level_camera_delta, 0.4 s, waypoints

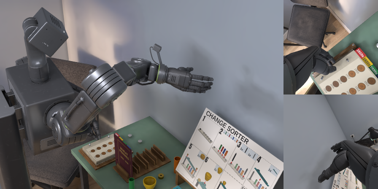R 178 813 1318, 81 27 52, 55 -5 -83, 81, tips 13 -10 103, 18 89 104, 3 90 105, -11 90 102, -24 88 86. L -230 1427 1758, 43 71 -55, 43 -70 -57, 7, tips 12 -29 105, 20 -49 106, 5 -49 105, -9 -34 55, -18 -33 50. Base. Camera 2208, -1 56 83, 100 2 0

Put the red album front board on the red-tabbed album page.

R500500500 L501468496485505477502t500501500i500499500m500498500r500500500l500500500 B500500500
